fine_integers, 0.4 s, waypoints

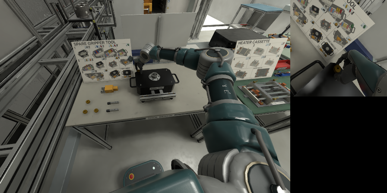R 723 -156 957, 1 1 -100, 98 19 1, 17, tips 10 24 124, 20 67 125, 6 45 69, -10 41 61, -21 40 55. Base. Head -17 52. Camera 127 -25 1422, 59 -18 -79, -29 -96 0
72350,-15639,95668,-19960,-24200,-212,1652,1006,2447,12426,2048,6744,12537,636,4453,6917,-1019,4142,6137,-2135,4033,5517,0,0,0,-2947,9083

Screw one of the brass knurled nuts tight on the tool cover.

72356,-15624,95655,-19959,-24199,-209,0,383,3944,12360,2666,5332,12367,635,4448,6833,-1019,4142,6237,-2167,4039,5438,21,-6,0,-2944,9081
